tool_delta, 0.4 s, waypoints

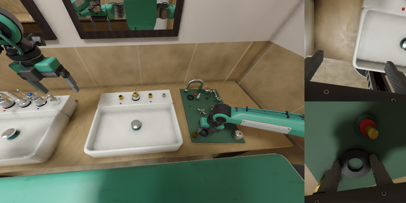R 324 609 260, 0 100 0, 98 0 -18, 51. L -361 278 289, 0 100 0, 100 0 8, 110. Base. Camera 629, 0 77 64, 100 0 0

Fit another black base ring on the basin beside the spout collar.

R501501487499500500490 L500501500 B500500500
